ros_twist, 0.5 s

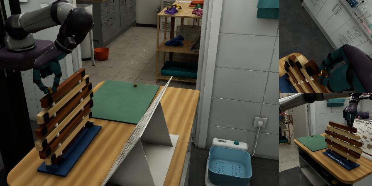R 500 -443 300, -1 0 -100, -90 -43 0, 9, tips 14 34 124, 23 58 125, 6 58 125, -10 43 56, -22 42 51. Base. Camera 1011 -1160 689, -26 86 -44, 96 28 0

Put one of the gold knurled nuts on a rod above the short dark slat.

twist: {linear: {x: 0.001, y: 0.001, z: -0.003}, angular: {x: 0.00, y: -0.01, z: 0.00}}
gripper: {position: 0.025}
thumb: {thumb_x: -0.006, thumb_y: -0.048, thumb_z: 0.009}
index: {index_x: 0.004, index_y: 0.039, index_z: 0.007}
middle: {middle_x: 0.000, middle_y: 0.032, middle_z: 0.003}
ring: {ring_x: 0.001, ring_y: -0.001, ring_z: 0.004}
little: {little_x: 0.000, little_y: 0.000, little_z: 0.000}
cmd_vel: {linear: {x: 0.000, y: 0.000}, angular: {z: 0.000}}
